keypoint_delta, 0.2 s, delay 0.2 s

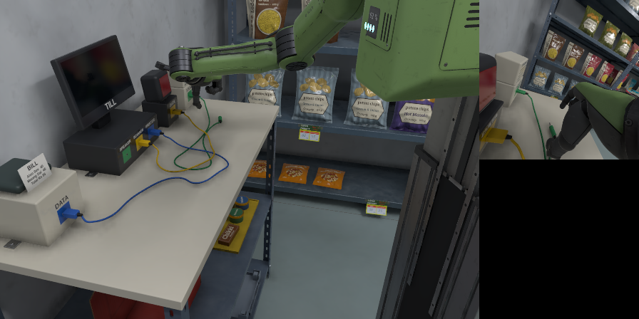R -101 447 1181, 1 94 35, 54 -30 79, 44, tips 15 6 121, 15 87 122, 6 44 75, -10 40 66. Base. Camera 539, 0 49 87, 100 0 0

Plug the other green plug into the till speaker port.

R505505516514489536512510466t502519485i502481485m500500500r500500500 B500500500
